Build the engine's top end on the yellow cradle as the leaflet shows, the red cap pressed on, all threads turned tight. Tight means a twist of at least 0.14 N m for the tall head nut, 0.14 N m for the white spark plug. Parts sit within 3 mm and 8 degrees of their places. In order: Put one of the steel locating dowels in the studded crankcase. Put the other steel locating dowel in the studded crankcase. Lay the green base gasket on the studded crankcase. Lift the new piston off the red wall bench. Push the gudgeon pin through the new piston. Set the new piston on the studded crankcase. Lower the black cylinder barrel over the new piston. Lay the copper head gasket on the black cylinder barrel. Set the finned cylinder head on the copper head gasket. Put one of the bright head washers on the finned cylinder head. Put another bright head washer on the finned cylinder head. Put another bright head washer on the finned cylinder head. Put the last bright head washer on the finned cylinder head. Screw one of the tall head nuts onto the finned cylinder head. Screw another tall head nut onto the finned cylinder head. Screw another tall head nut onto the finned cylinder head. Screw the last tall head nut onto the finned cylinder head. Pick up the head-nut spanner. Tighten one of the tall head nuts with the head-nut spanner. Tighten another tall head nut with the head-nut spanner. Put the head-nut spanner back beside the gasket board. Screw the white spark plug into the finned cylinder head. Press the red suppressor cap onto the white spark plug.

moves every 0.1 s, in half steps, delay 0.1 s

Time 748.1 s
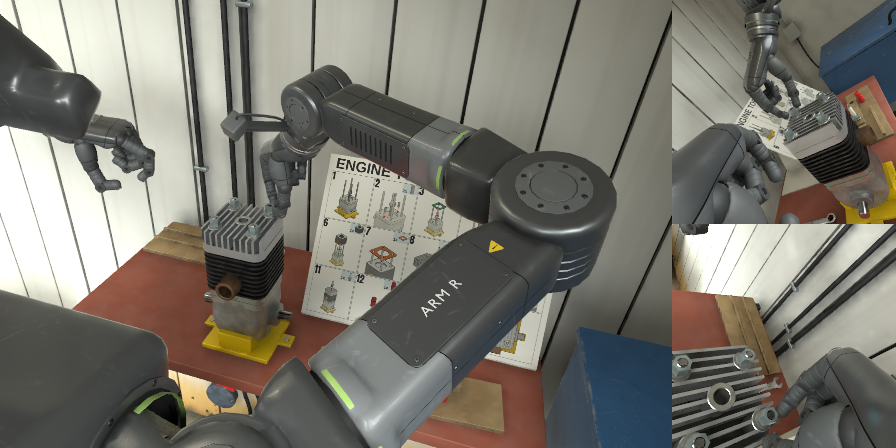C531 R483596422500600500455500589006t515532624i515562625m507543574r490541566l479540559e549553345 L428593424538593500407538498017t517476606i517431608m506457574r490459566l478461560e324576386

R463496473
R486496458t504503500
R517496471t505505500
R544498498t502501500
R538500523t500500499
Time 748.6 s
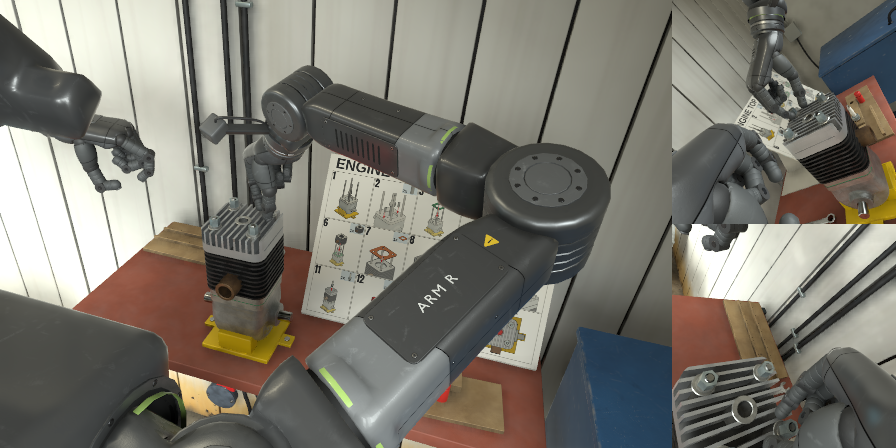C531 R480595417500600500455500589007t515532625i516563626m507543574r490541566l479540559e551553343 L427592423538593501407538498017t517476606i517431608m506457574r490459566l478461560e324576385

R519500538t499500500
R485500524e478492522
R459498497
R465496472
R487496458t504502499
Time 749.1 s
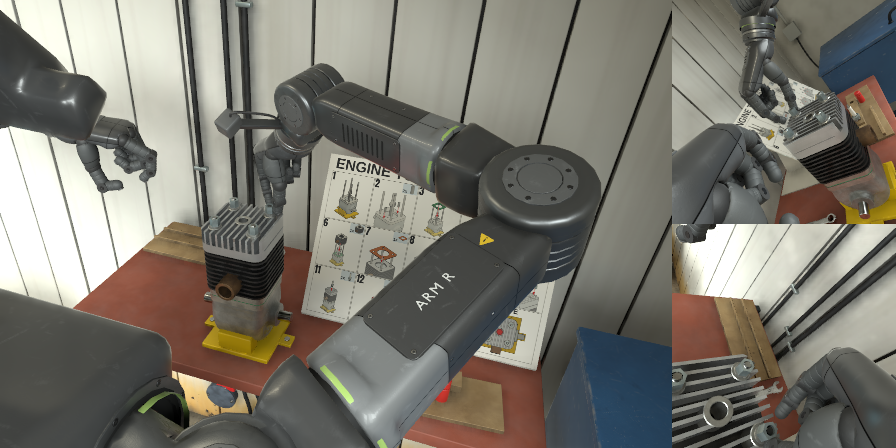C531 R480596422500600500455500590009t512529625i515562625m507543574r490541566l479540559e548553346 L428593424538593500407538498017t517476606i517431608m506457574r490459566l478461560e324576386

R517496471t505505499
R542498498t501501500
R538498523
R521500537
R497500528
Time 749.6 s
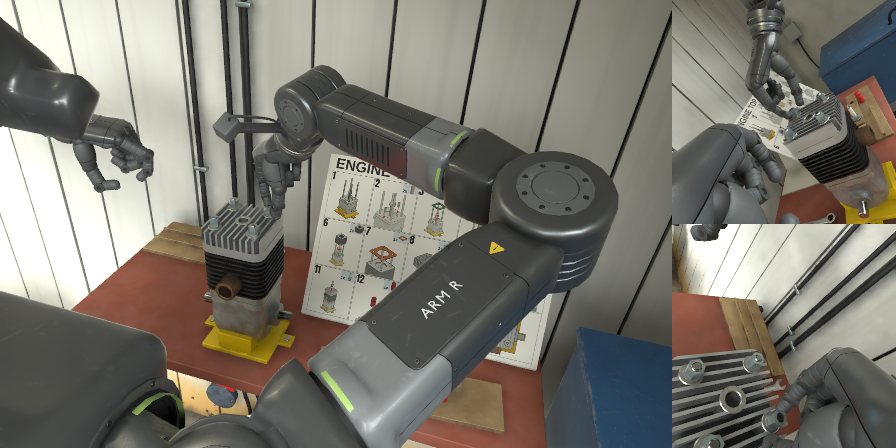C531 R484596420500600500455500589007t515531625i515563626m507543574r490541566l479540559e550554344 L427593424538593500407538498017t517476606i517431608m506457574r490459566l478461560e324576386

R492498513
hold
hold
hold
R479498488e494488500
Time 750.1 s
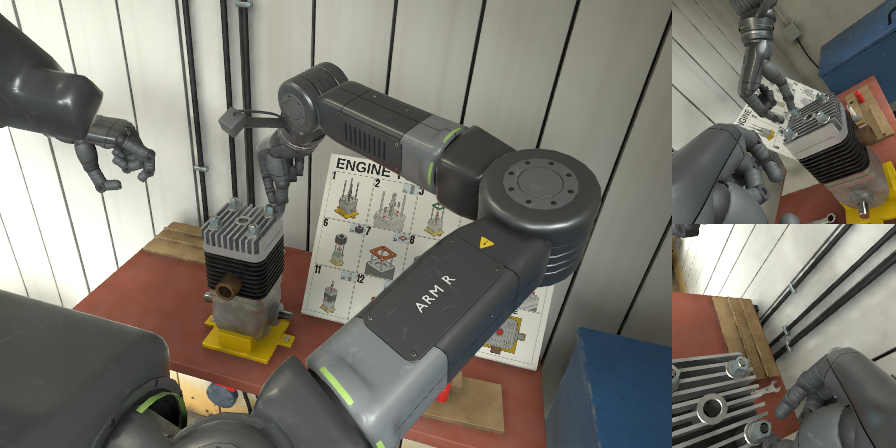C531 R483596423500600500455500589006t515531625i515562625m507543574r490541566l479540559e549554346 L427593424538593500407538498017t517476606i517431608m506457574r490459566l478461560e324576385

R462498475
R472496463
R500496462t506504499
R532498483t503503499
R546498510t501501500
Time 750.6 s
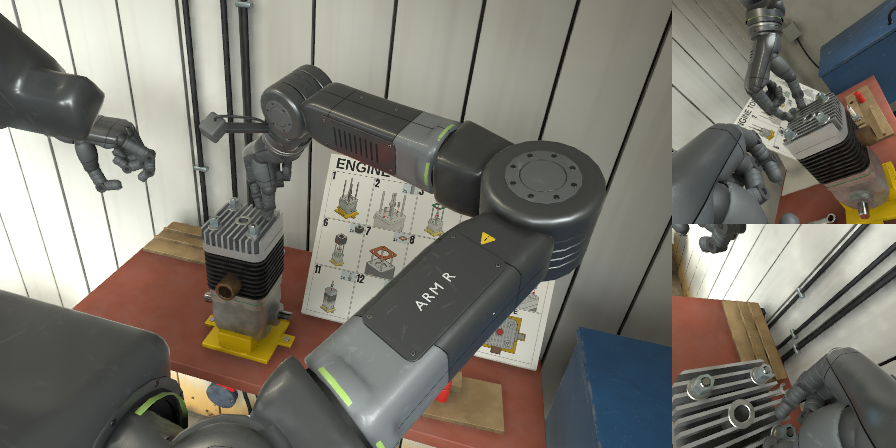C531 R478596418500600500455500589007t515531625i515562625m507543574r490541566l479540559e549552344 L427593424538593500407538498017t517476606i517431608m506457574r490459566l478461560e324576385

R529500530
R503502533t499500500
R470498512e476486521
R457496485
R473496465
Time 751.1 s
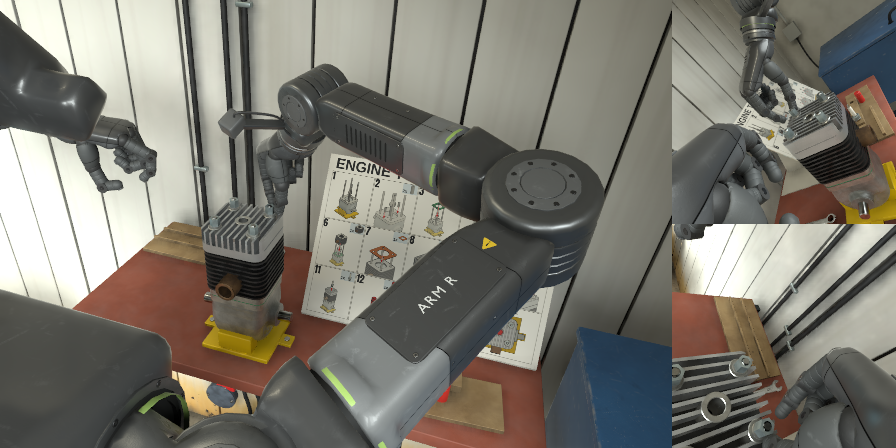C531 R481596422500600500456500590009t511529625i515562625m507543574r490541566l479540559e548552345 L428593424538593500407538498017t517476606i517431608m506457574r490459566l478461560e324577386

R499496460t506504500
R532496483
R546498510
R530502532
R505502534
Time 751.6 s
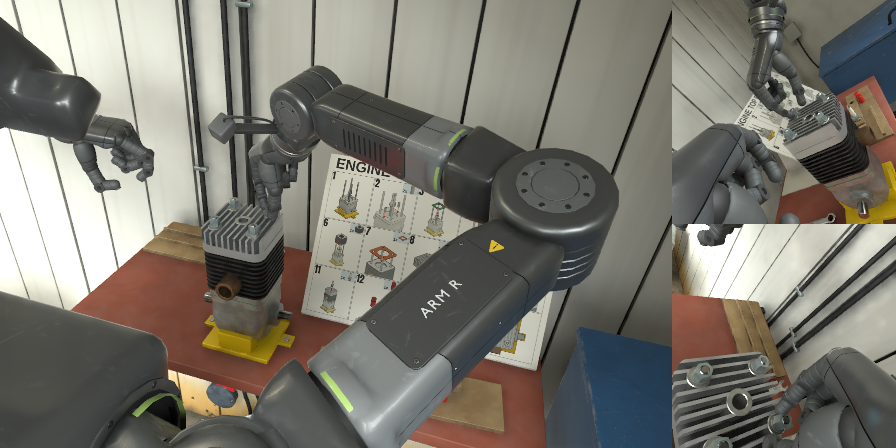C531 R482595418500600500455499589008t515532625i516566626m507543574r490541566l479540559e551553342 L427592423538593501407538498017t517476606i517431608m506457574r490459566l478461560e324577385

R470498510
R456496483
R473496465e499486492
R500496462e512490479
R533498484
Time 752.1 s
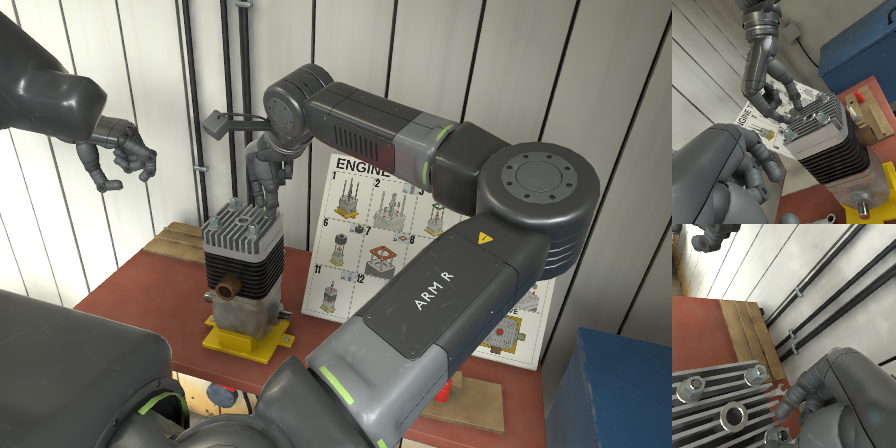C531 R478596418500600500455500589007t515530625i515562625m507543574r490541566l479540559e549552344 L427593424538593500407538498017t517476606i517431608m506457574r490459566l478461560e324576385

R546498510
R529502530
R504502535
R470498512
R457494485
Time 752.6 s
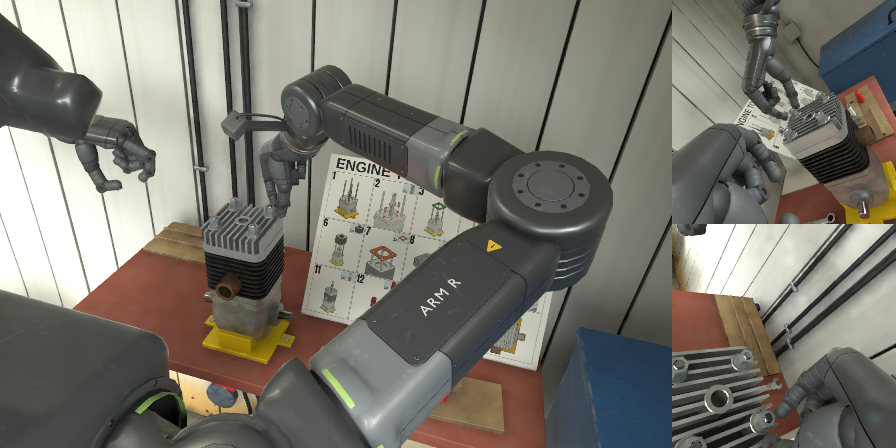C531 R483596422500600500455500589006t515531625i515562625m507543574r490541566l479540559e549554344 L428593424538593500407538498017t517476606i517431608m506457574r490459566l478461560e324576386

R475496464
R499496460
R530498483e521504476
R546498510e514504485
R530500532e496504508
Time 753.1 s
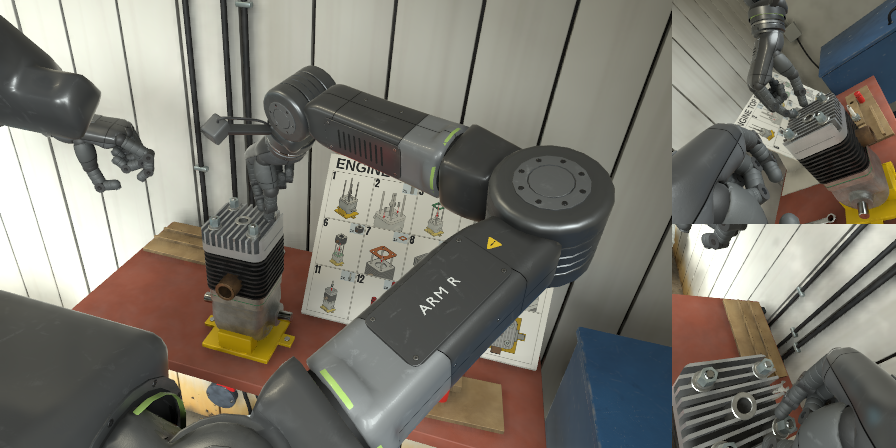C531 R480595417500600500455499589007t515531625i516563626m507543574r490541566l479540559e550552343 L427592423538593501407538498017t517476606i517431608m506457574r490459566l478461560e324576385

R506500536
R470500512
R456498483
R472496463
R501496461
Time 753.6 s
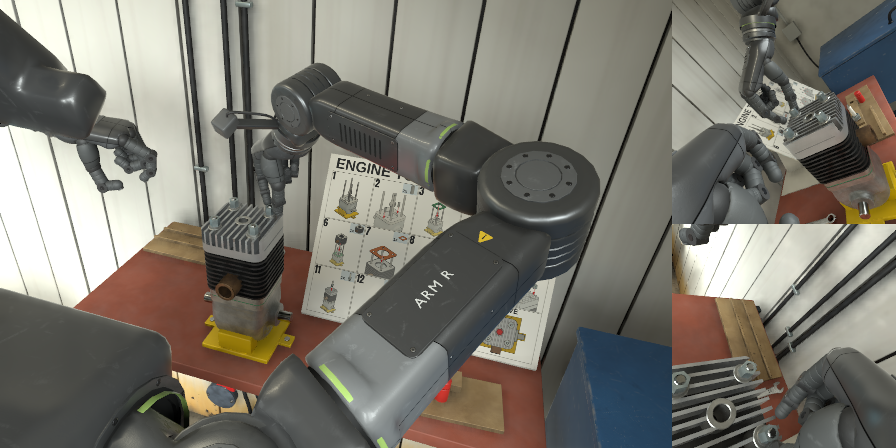C531 R478596420500600500455500589010t513528625i515562625m507543574r490541566l479540559e548552345 L428593424538593500407538498017t517476606i517431608m506457574r490459566l478461560e324576385

R533496484
R544498510
R530500532
R503500533
R470498510
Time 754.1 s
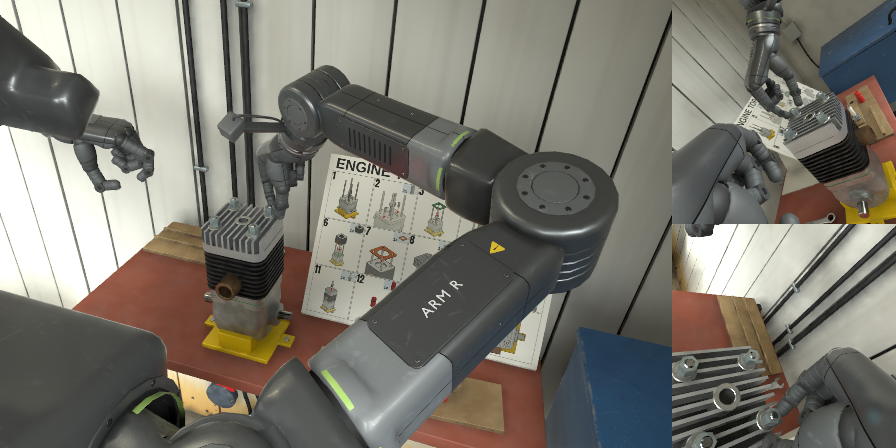C531 R484596420500600500455500589007t515531625i515563626m507543574r490541566l479540559e551554343 L427593424538593500407538498017t517476606i517431608m506457574r490459566l478461560e324576385

R457496487e482482510
R480496479
R509496484t505505499
R519500493t503505499
Rt501502499
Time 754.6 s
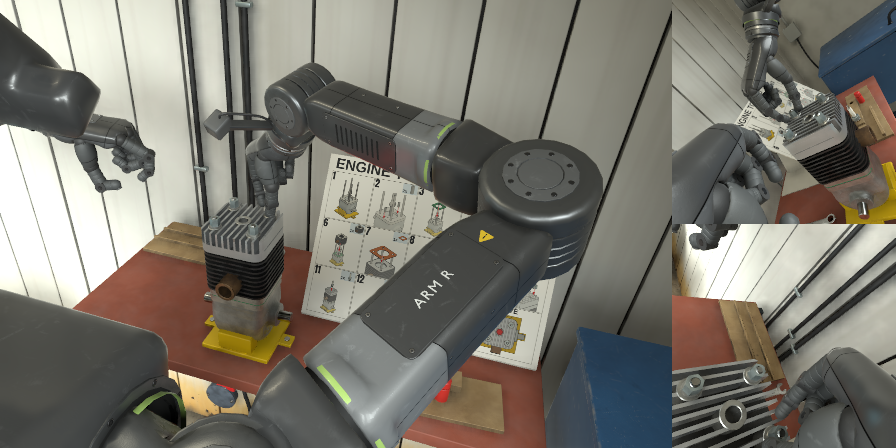C531 R480595420500600500455500589007t515530625i515562625m507543574r490541566l479540559e549552344 L427593423538593500407538498017t517476606i517431608m506457574r490459566l478461560e324576385

R503498497t499500500
hold
L501498497t500498501i500502500
R501488497 L507504502503500501500t500498500i500503499l500500499
R503480497t500497500i500503500 L513512506503502503500t500492498i501508497m500500498r500500498l501500498
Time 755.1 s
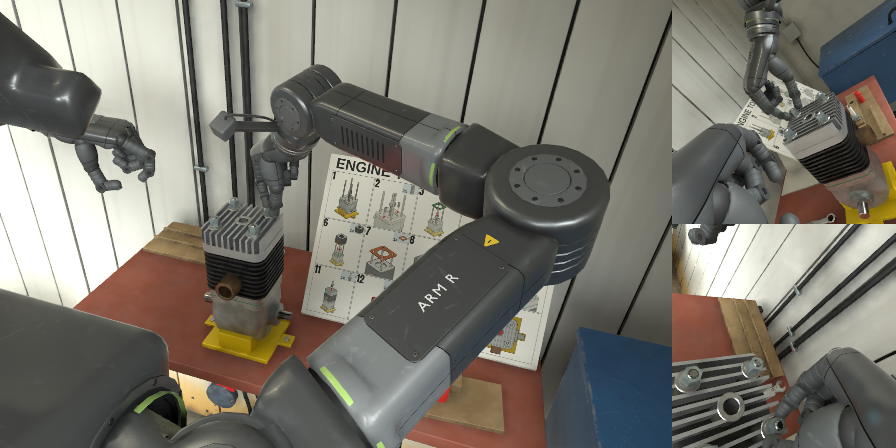C531 R481596420500600500455500589006t515531624i515562625m507543574r490541566l479540559e549552344 L427593424538593500407538498017t517475606i517431608m506457574r490459566l478461560e324576385

R508466493503498501500t500493500i500507500 L526526514503504508500t500499499i500502499m500499500r500501500l501500500
R519460483505494502500 L538540523503504509500t500494498i501506498m500500498r500500498l500500499
R547472458509488507500 L549556532505506513500t500503502i499497502m500500501r500500501l500500501
R573492436514480510500e573544411 L557564537507508514500t500502501
R589502422517476513500e578562390 L562568540507508514500m500500502
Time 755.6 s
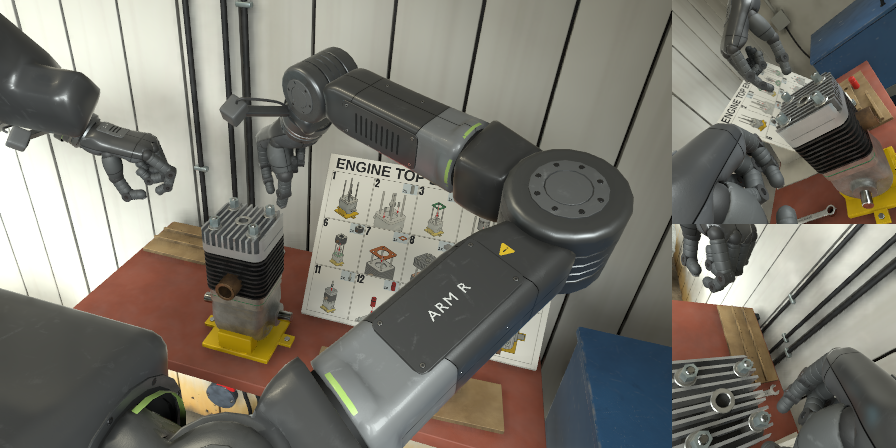C531 R485589416498600504451496587016t515525624i515569625m507543574r490541566l479540559e554553338 L434602429531595502405531502008t517470605i518437606m506456573r490460565l479461559e331577393

R591504420519474512500e568568383 L562570540507508514500
R579504428517476511500e550564394 L561570540507508514500e579508545
R566502441514480510500e532554410 L559570541508508516500e584508541
R547502458509486507500e518538435 L557568542508508516500e589512537
R529502473504490505500 L557570542507508514500e591518532
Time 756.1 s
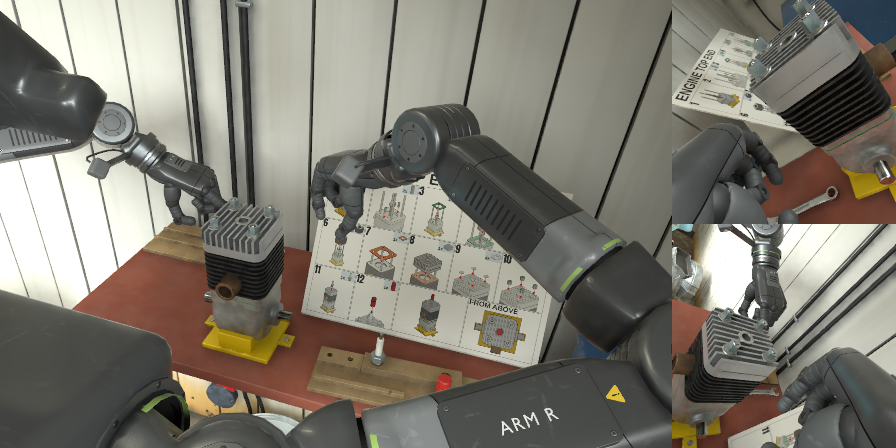C531 R508590397484597518435476572016t515525624i515569625m507543574r490541566l479540559e570571307 L452623442516598506402516512013t517473606i517433608m506457574r490460566l479461560e356580407

R511498488 L557570542507508514500
R502498495 L559570541507508514500
R497498499500500500500 L558572539507508514500
L556568540507508514500
L550560535506506513500
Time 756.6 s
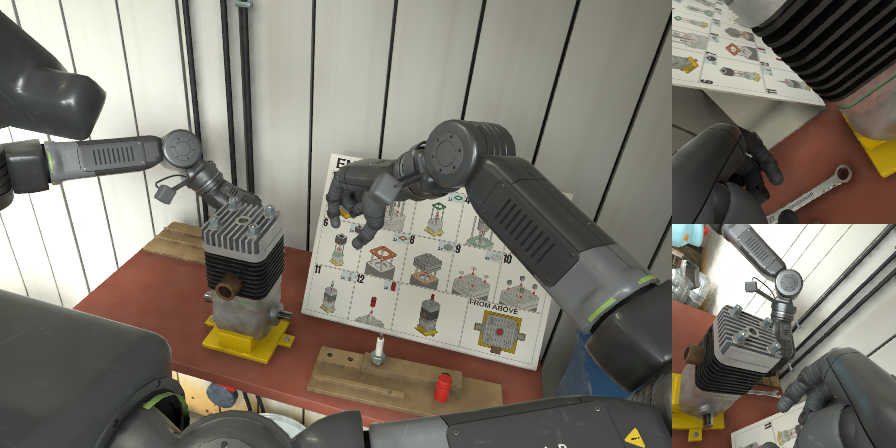C531 R510590395482596519434474570016t515525624i515569625m507543574r490541566l479540559e571572305 L467642453503599510402501520013t517473606i517433608m506457574r490460566l479461560e383588411

L542550530506506511500
L526534521505504507500
L515518512504502505500
L504506505
hold
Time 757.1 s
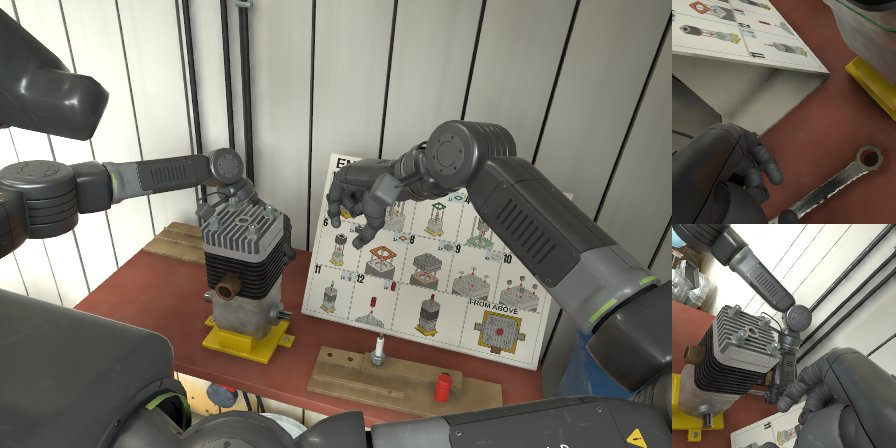C531 R510590395482596519434474570016t515525624i515569625m507543574r490541566l479540559e571572305 L475652459496599513403493524013t517473606i517433608m506457574r490460566l479461560e399592409

L497496499502500499500
hold
hold
L499498498
hold
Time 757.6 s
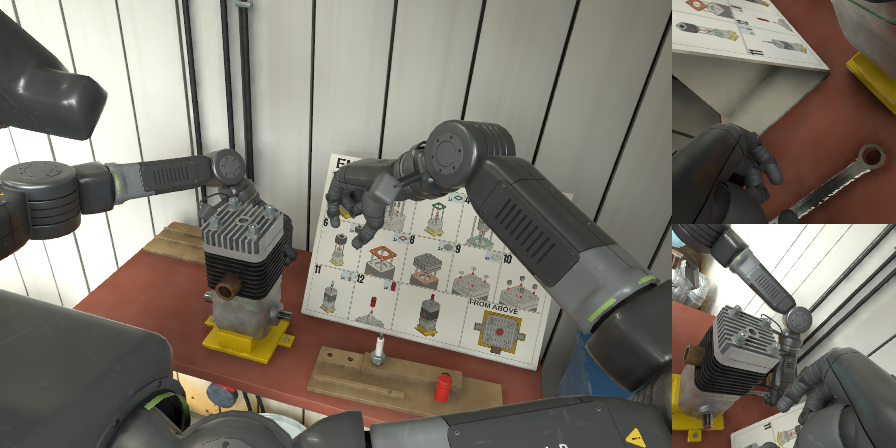C531 R510590395482596519434474570016t515525624i515569625m507543574r490541566l479540559e571572305 L475652459496599514403493524013t517473606i517433608m506457574r490460566l479461560e399592409

hold
R496498499
hold
hold
hold
L497504499
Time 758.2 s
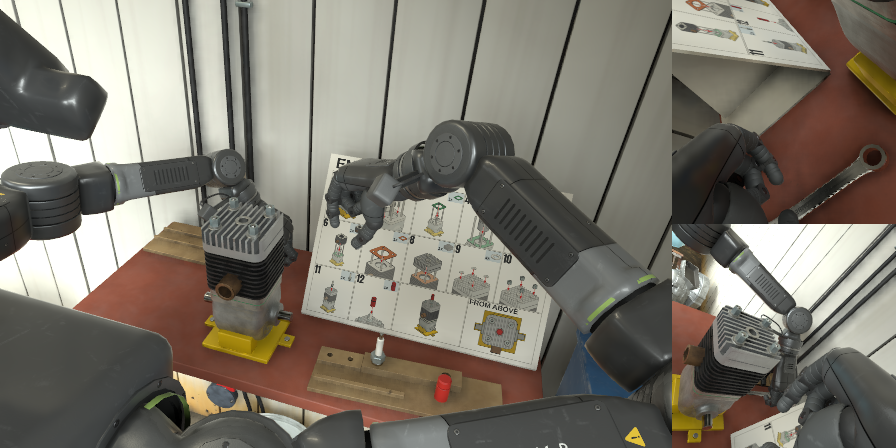C531 R510590395482596519434474570016t515525624i515569625m507543574r490541566l479540559e571572305 L475652459496599514403493524013t517473606i517433608m506457574r490460566l479461560e399592409

L497512499
L497522497500502500500
L499526498
L503522497
L507512495
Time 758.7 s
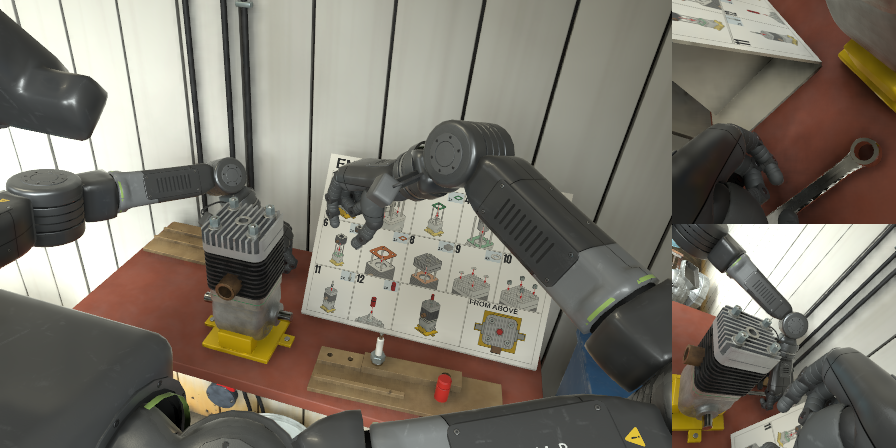C531 R510590395482596519434474570016t515525624i515569625m507543574r490541566l479540559e571572305 L476658459496599514403493525013t517473606i517433608m506457574r490460566l479461560e401596409

L511502494
L514502493e523498494
R497498499 L519502493t500501501e525498493
R497498499 L517500494499500498500e521502495
L508500497497500491500e504508499
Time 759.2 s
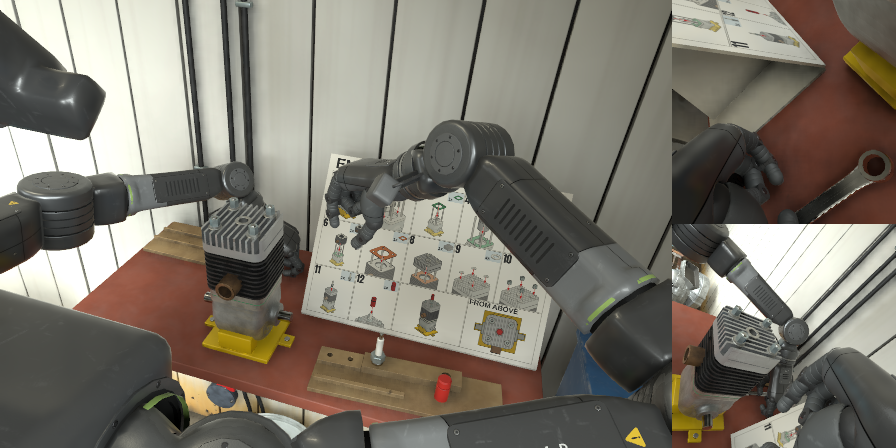C531 R510590395482596519434474570016t515525624i515569625m507543574r490541566l479540559e571572305 L480658458496599514403493525013t517473606i517433608m506457574r490460566l479461560e404595408

L495500504497500486500
L489500504498500488500
L492502501t500501502
Lt500502502
hold
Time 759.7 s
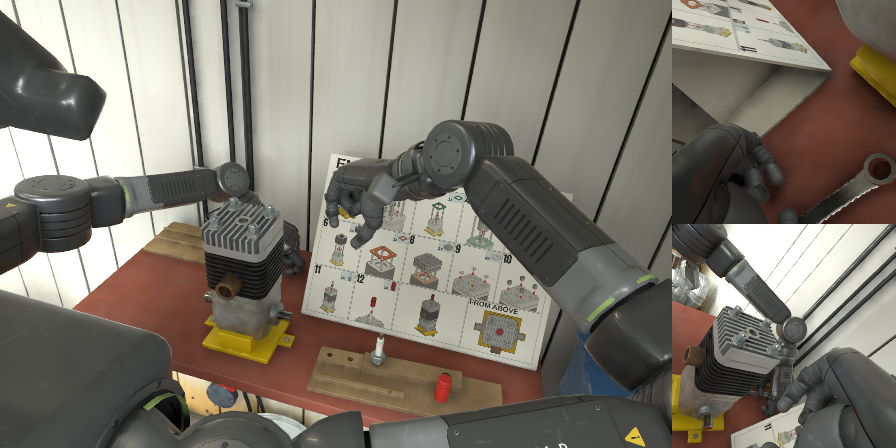C531 R510590395482596519434474570016t515525624i515569625m507543574r490541566l479540559e571572305 L480658459503599512403500525012t517472606i517433608m506457574r490460566l479461560e403597408

L496502499
L496496499t500503502
L493488498
L483484489496500501500
L475484477492500503500t500500499
L467492467490500501500t500499499
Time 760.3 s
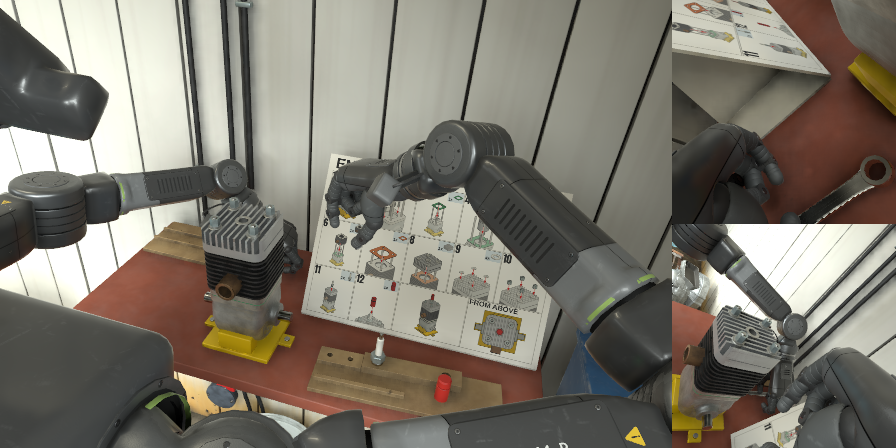C531 R510590395482596519434474570016t515525624i515569625m507543574r490541566l479540559e571572305 L478656457502599510403500525015t517475608i517433608m506457574r490460566l479461560e400596409

L462498464488500502500
L469506471490500501500
L480510479492500503500
L490514489
L494514496
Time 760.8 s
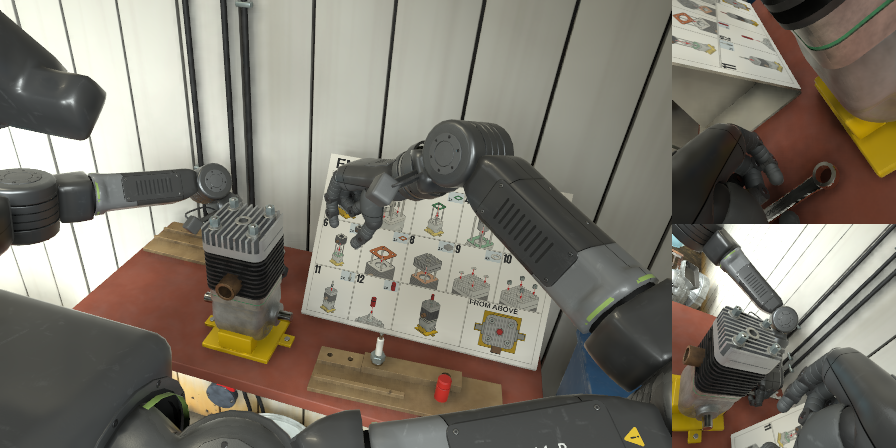C531 R510590395482596519434474570016t515525624i515569625m507543574r490541566l479540559e571572305 L472657450500600502403500525014t517474607i517433608m506457574r490460566l479461560e390596410

L497510499
hold
Li500499500
hold
Lt500497500i500502501
Lt500495500i500504501
hold
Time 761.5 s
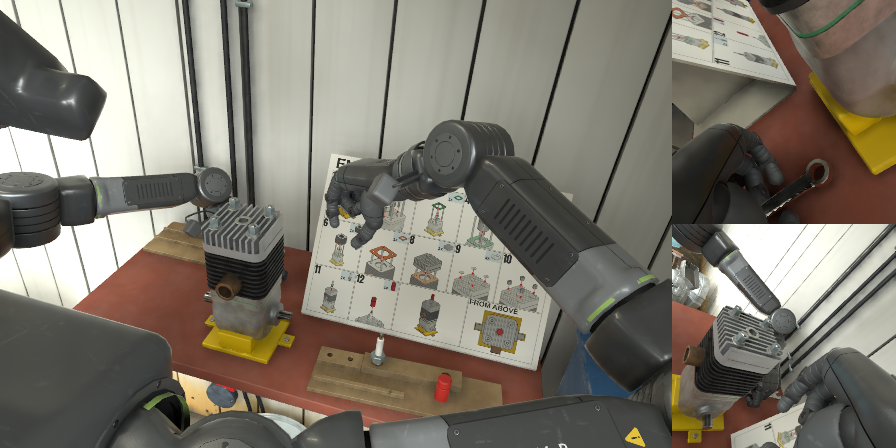C531 R510590395482596519434474570016t515525624i515569625m507543574r490541566l479540559e571572305 L471659450500600502403500525013t517473607i517434607m506457574r490460566l479461560e390597410

Li500505500
Lt500498500i500505500
Lt500498500
Lt500498500i500505501
Lt500497500
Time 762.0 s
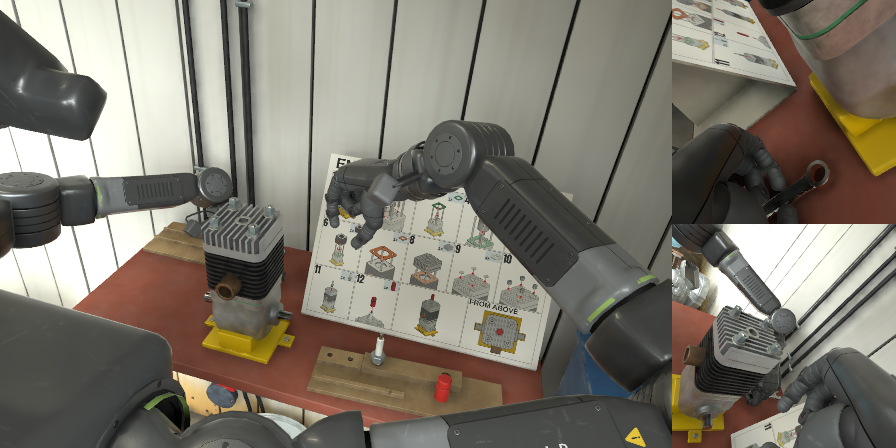C531 R510590395482596519434474570016t515525624i515569625m507543574r490541566l479540559e571572305 L472659450500600502403500525004t517468607i518440607m506457574r490460566l479461560e390597410

Li500505500
L496500499500500500500t500499499i500501499m500500499
Lt501497497i501503497m500500497r500500497l500500498
Ll501500497
L497500499t501495498i501505498m500500497r500500497
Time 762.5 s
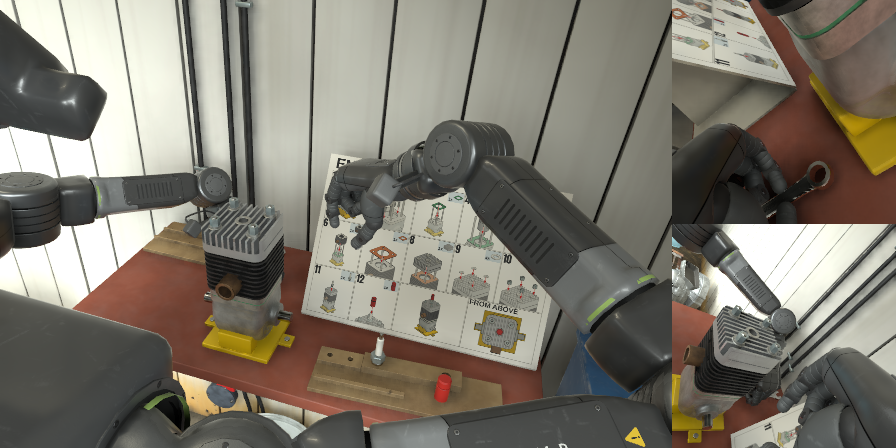C531 R510590395482596519434474570016t515525624i515569625m507543574r490541566l479540559e571572305 L471659450500600502403500525001t518466606i519443607m506456572r490460564l479461558e390597410

Lt500497499i500504499m500500497r500500497l501500497
Lm500500497r500500497
Lm500500497r500500497l500500498
Lm500500497r500499498l500499498
hold
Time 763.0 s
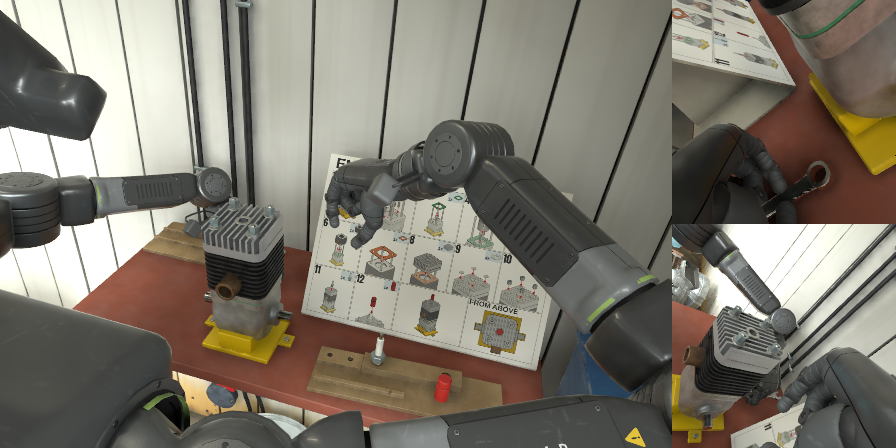C531 R510590395482596519434474570016t515525624i515569625m507543574r490541566l479540559e571572305 L471659450500600502403500525001t518466606i519443607m506456568r490460560l479461555e390597410

hold
L497498499m500499499r499499499l500499499
L499496498
L503494497
L509492495
L516490492500502500500
L521490493500504500500t500495499i501505498m500500499r500499499
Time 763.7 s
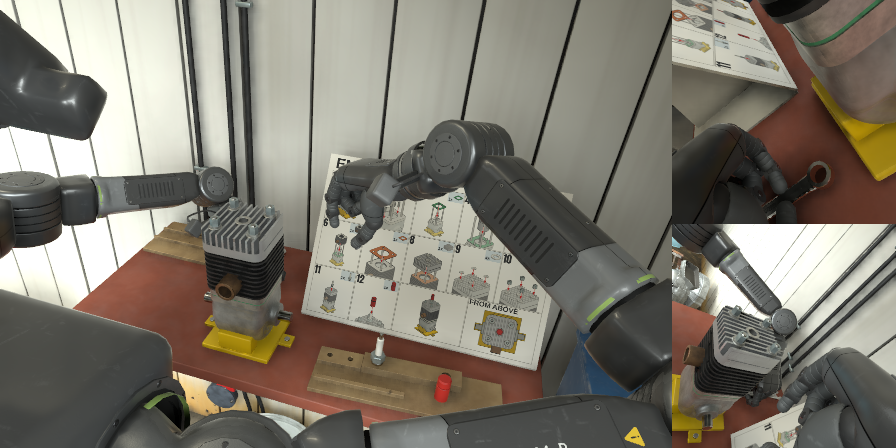C531 R510590395482596519434474570016t515525624i515569625m507543574r490541566l479540559e571572305 L473658449500600502403500525002t518466606i518443608m506455566r490459559l478459553e391597410

L521492493500506500500
L515494495t500495498m500500498r500499498l500500498
L509496495
hold
hold
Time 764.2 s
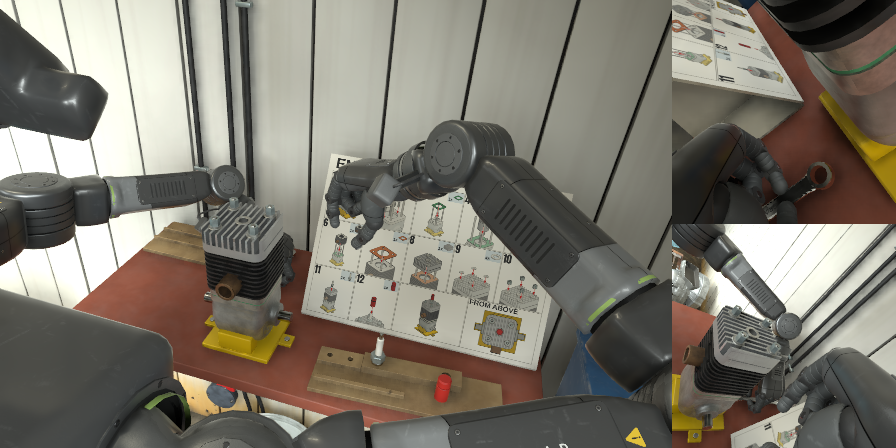C531 R510590395482596519434474570016t515525624i515569625m507543574r490541566l479540559e571572305 L477657448500600501404499528001t518466607i519444608m506455564r490457557l478459551e396597409

hold
L497500497
L497504497
L497508499
L497506499t500496498i500503498m500500499r500499499
L497504499t500499500i500501500m500500499r500500499
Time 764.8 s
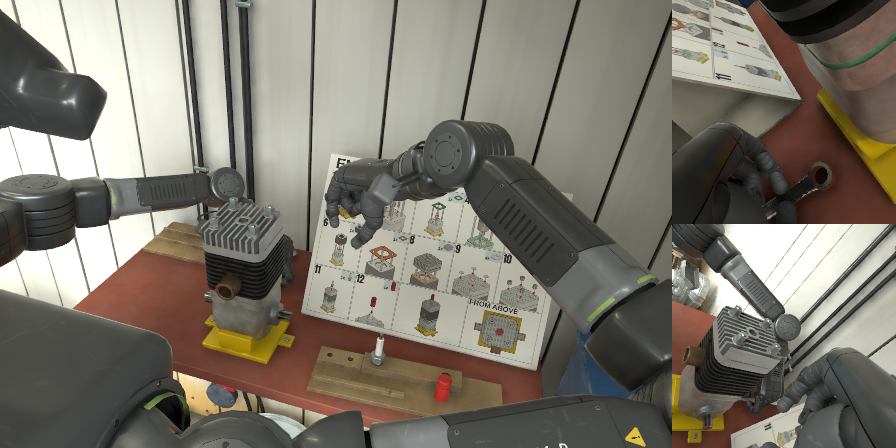C531 R510590395482596519434474570016t515525624i515569625m507543574r490541566l479540559e571572305 L477659448500600501404500528001t518466606i519444608m506455563r490457557l478459551e396597409

Lt500501501i500499500m500500501r500501500
Lt500502501m500500501r500500501
Lt500503501i500498500
Lt500504501i500498500
Lt500506501i499493500m500500501r500501501l500501501
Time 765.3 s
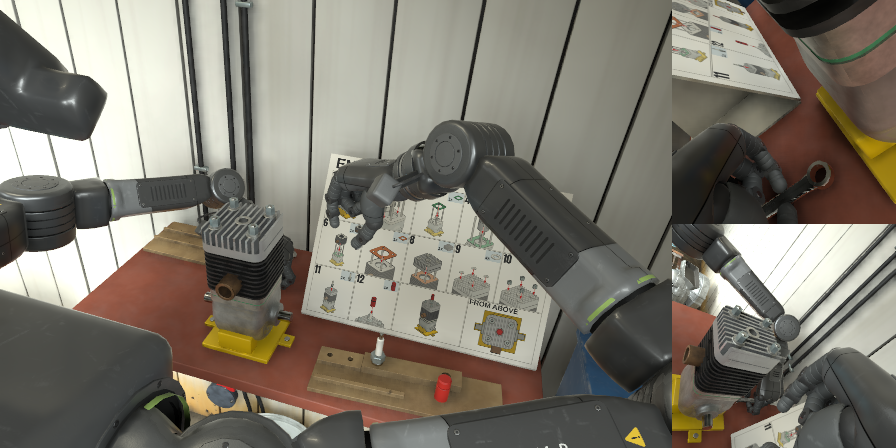C531 R510590395482596519434474570016t515525624i515569625m507543574r490541566l479540559e571572305 L477659448500600501404500528004t517468607i518442608m506455564r490457557l478459551e396598409

Lt500509501i499489500m500501505r500502504l500501503
Lt500509501i499489500m500501507r500500504
Lt500507500i499492500m500501507r500501504l501501506
L497498499t500504499m500500505r500500502l501501504
L498494501t500500499i499500500m500500504r500501505l501501505
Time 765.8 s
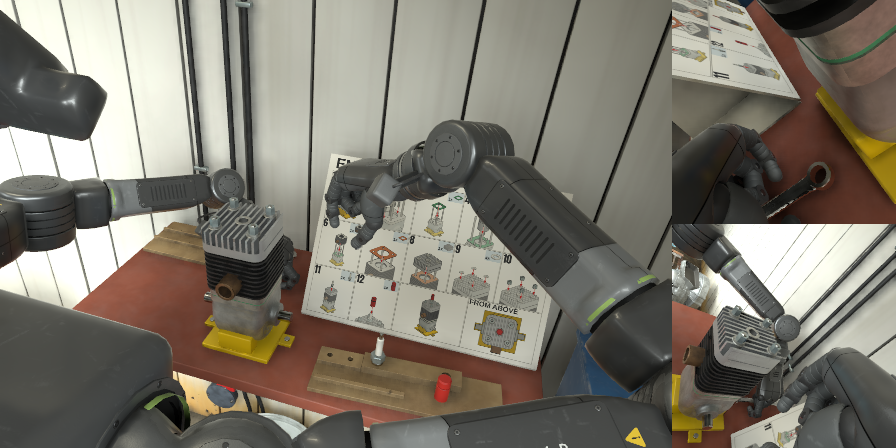C531 R510590395482596519434474570016t515525624i515569625m507543574r490541566l479540559e571572305 L477659448500600502404499528019t517478607i517430607m506457571r490459562l478461556e396598409

L499488504501500497500t500495499i500504500m500500501r500501503l500500502e504490501
L503486514503500497500t500493499i501506499m500500497r500500498l500499498
L505490526506500498500t500494499r500500497l501500497
L507496532508500497500t500501501i500500501m500500502r500500502l500500502
L508496535508500497500t500503501i500500501m500500503l500500503
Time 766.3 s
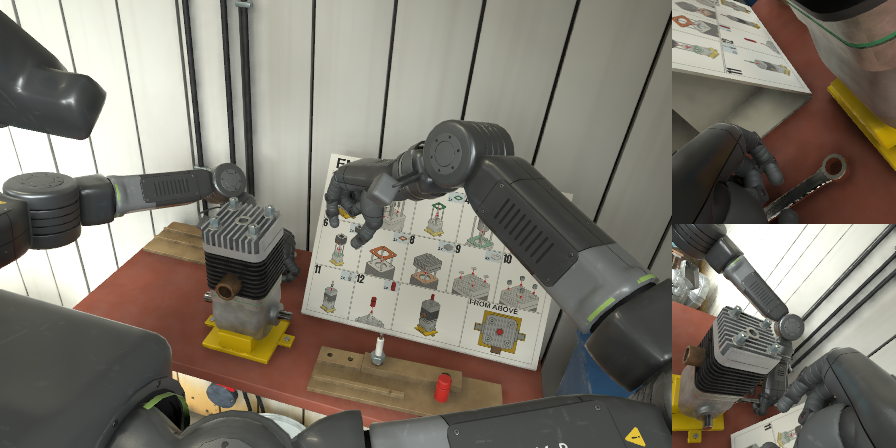C531 R510590395482596519434474570016t515525624i515569625m507543574r490541566l479540559e571572305 L478657452501600504404500528011t517472605i518434607m506457571r490459562l479461556e398596409

L505496528506500498500t500501500i500502500m500500501r500500502l500500501
L503496516504500499500t500501500i500501500m500500501r500500501l500500501
L500496506t500499500i500499500
L498496501502500499500
hold
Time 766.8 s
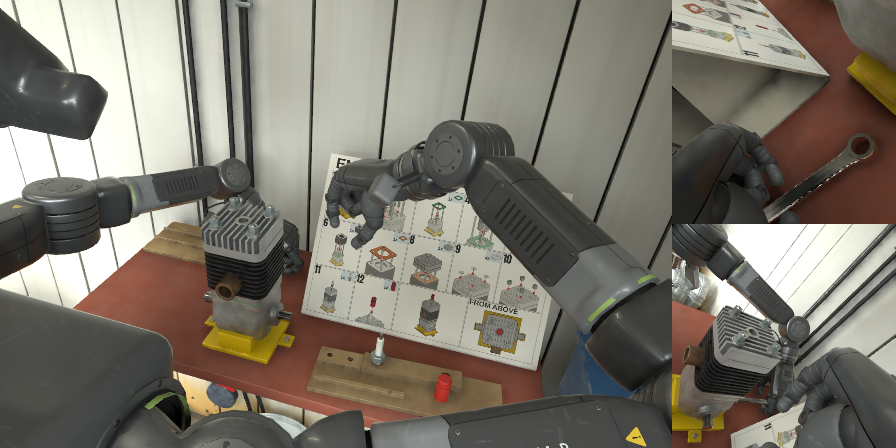C531 R510590395482596519434474570016t515525624i515569625m507543574r490541566l479540559e571572305 L480657458503600508404500528013t517474606i518434608m507457574r490460566l478461560e406597407

hold
L497502499
L498508501
L500510500500502500500
L500508500
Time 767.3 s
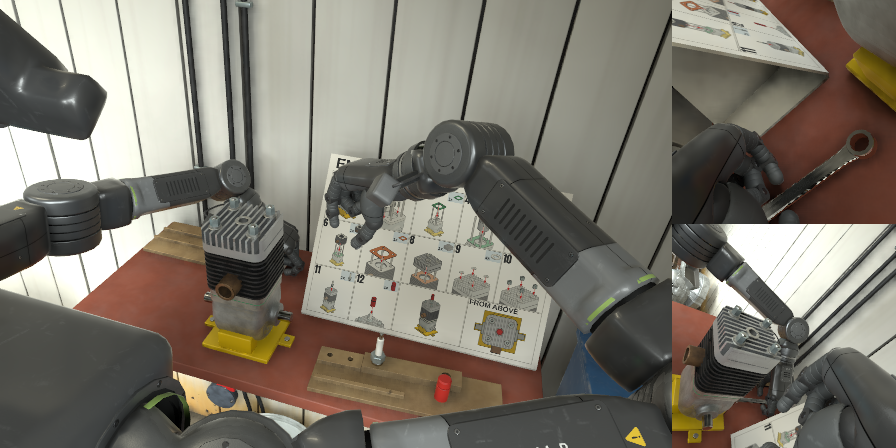C531 R510590395482596519434474570016t515525624i515569625m507543574r490541566l479540559e571572305 L480659458503600508404500528013t517473606i518433608m506457574r490460566l478461560e408598406

hold
L497500499
hold
Lt500495500i500504501
hold
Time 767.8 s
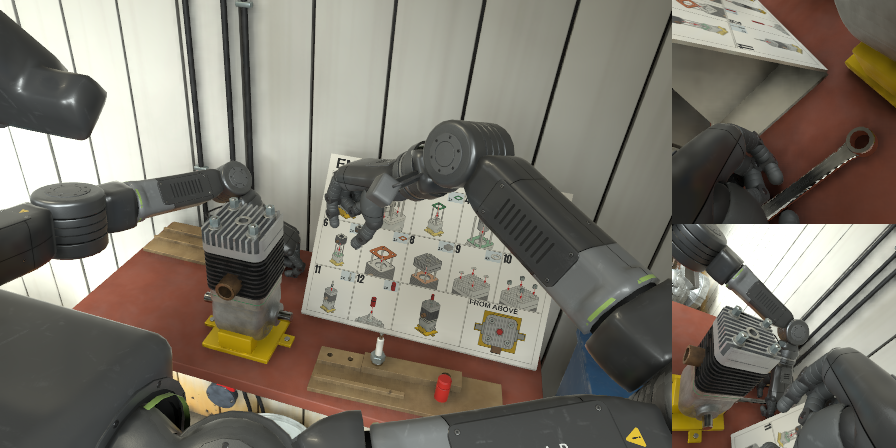C531 R510590395482596519434474570016t515525624i515569625m507543574r490541566l479540559e571572305 L480659459503600508404500529012t517472606i518434607m506457574r490460566l478461560e409598406

Li500504501
Lt500498500i500504501
Lt500498500i500505500
Lt500498500
Lt500497500i500505500
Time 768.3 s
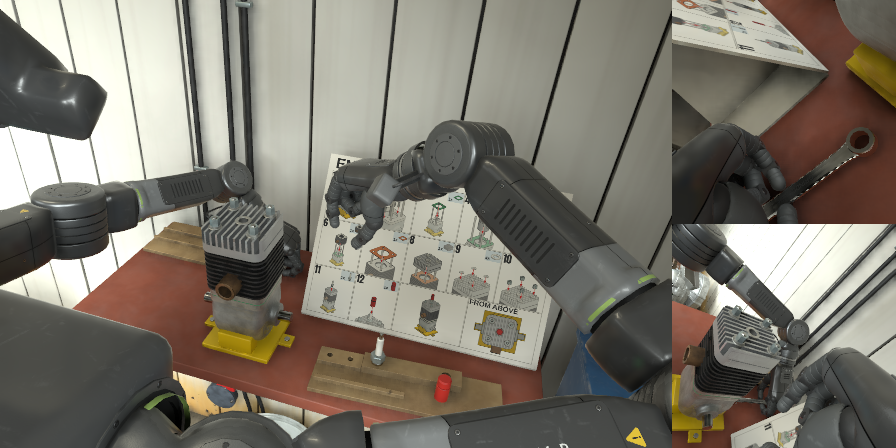C531 R510590395482596519434474570016t515525624i515569625m507543574r490541566l479540559e571572305 L480659459503600508404500529003t517467607i518441607m507457574r490460566l478461560e410598406

Lt500498500
Lt500500499i500501500l501500499
Lt501498498i501502498m500500497r500500498l501500498
Lr500500497l501500497
Lt501496499i501504499m500500497r500500497
Lt500497499i500504499m500500497r500500497l500500497
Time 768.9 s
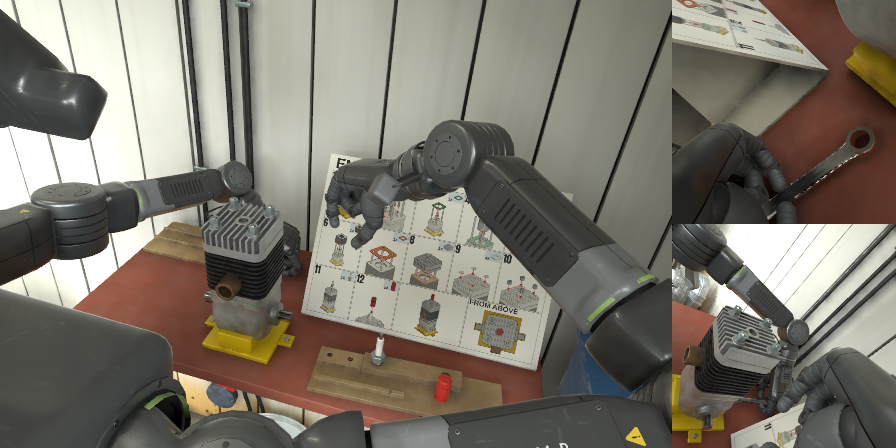C531 R510590395482596519434474570016t515525624i515569625m507543574r490541566l479540559e571572305 L480659459503600508404500529002t518466606i519442607m507457571r490460563l479461557e410598406

Lm500500497r500500497
Lm500500497r500500497l500500498
Lm500500497r500499498l500499498
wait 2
L496498499m500499499r499499499l500499499
L496494499
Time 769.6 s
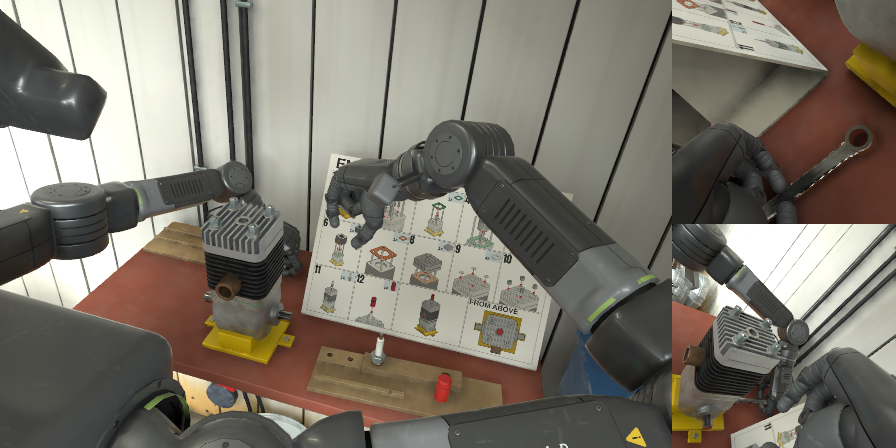C531 R510590395482596519434474570016t515525624i515569625m507543574r490541566l479540559e571572305 L480659458503600508404500529002t518466606i518442607m507457566r490459559l479460553e409598406

L496490499
L497486499
L499480496
L494474496500502500500t500496499i501505498m500500499r500499499
L489468498
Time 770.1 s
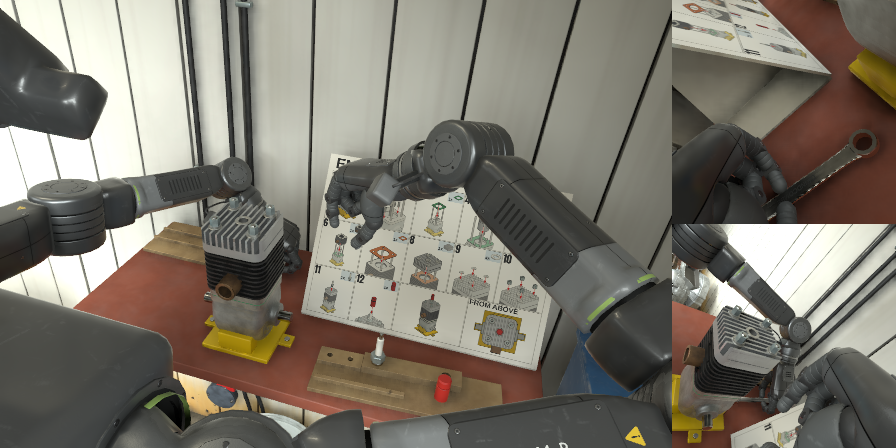C531 R510590395482596519434474570016t515525624i515569625m507543574r490541566l479540559e571572305 L480656459503600508404500529002t518466606i518442608m507456566r490458559l478459553e408597406

L472474497500508500500t500495498m500499498r500499498l500499498
L446484496500518500500
L427492496500526500500
L418496495500530500500e449496511
L417498493500530500500e452496508
